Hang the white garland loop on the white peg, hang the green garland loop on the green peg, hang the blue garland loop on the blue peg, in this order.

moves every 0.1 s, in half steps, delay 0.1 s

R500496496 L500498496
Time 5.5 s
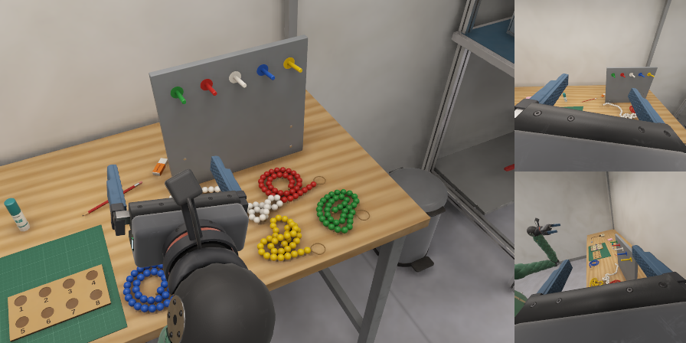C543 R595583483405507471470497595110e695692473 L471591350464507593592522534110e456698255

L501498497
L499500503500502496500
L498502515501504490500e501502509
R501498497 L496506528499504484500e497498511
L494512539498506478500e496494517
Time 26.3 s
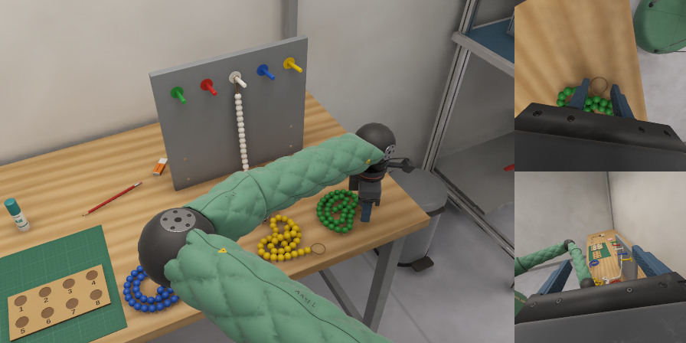C543 R595583483405507470470497595110e695691473 L561714437504600499484500401039e469636352

hold
hold
L501498497501500502461
hold
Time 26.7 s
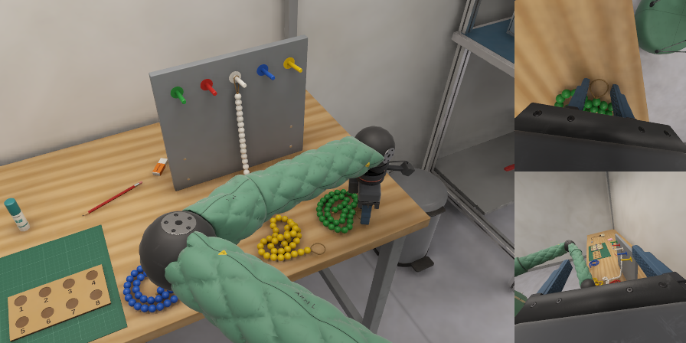C543 R595583483405507470470497595110e695691473 L561715437504600499484500401039e469636352

L501496497500500500500
hold
hold
hold
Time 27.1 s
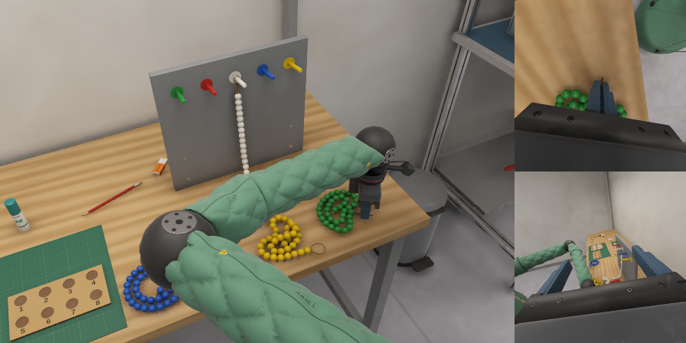C543 R595583483405507470470497595110e695691473 L561715437503600499484500401003e469636352

hold
hold
L506494499500496500500
L513490499500492500500
L521492496500488500500
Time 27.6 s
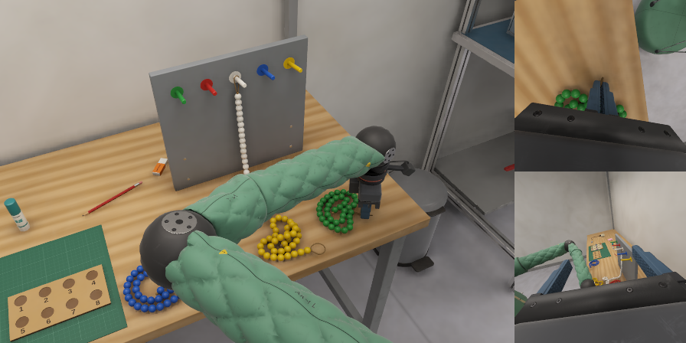C543 R595583483405507470470497595110e695691473 L562714437503600499487499401003e470635353

L527496498500486500500
L529498498500484500500
L528498499500484500500
L525498499502488499500
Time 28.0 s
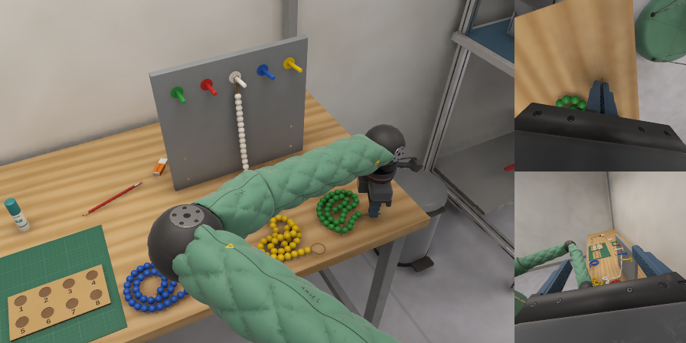C543 R595583483405507470470497595110e695691473 L567714437503600499497499400003e472636356

L520496497502490499533
L510496496
hold
hold
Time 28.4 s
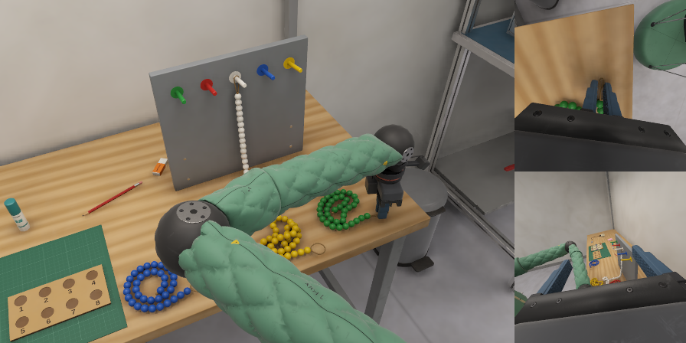C543 R595583483405507470470497595110e695691473 L571714437504600500503500400036e473636357

L499496498
L499482498
L499468498
L489464497500500493500
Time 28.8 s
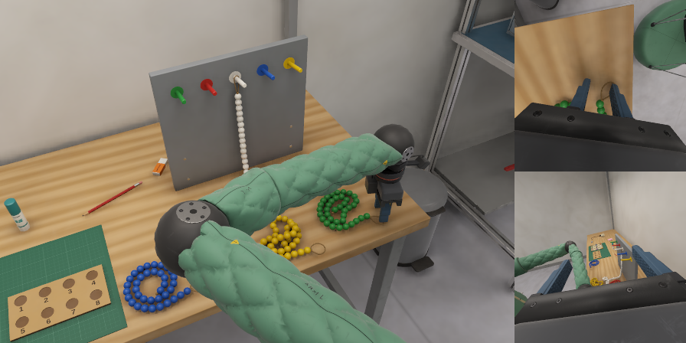C543 R595583483405507470470497595110e695691473 L570712437504600500503500400036e473635357

L479466496500500481497
L469470496501500471500
L462476495502500468500
L466482498501500471500
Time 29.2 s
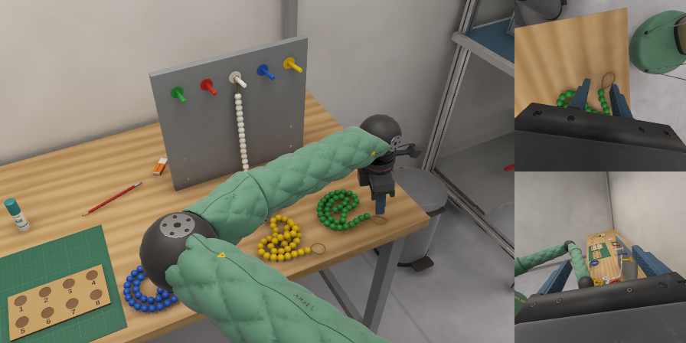C543 R595583482405507470470497595110e695691473 L564705437522598500503500400033e465640346

L477488497501500478500
L489492497500500488500
hold
hold
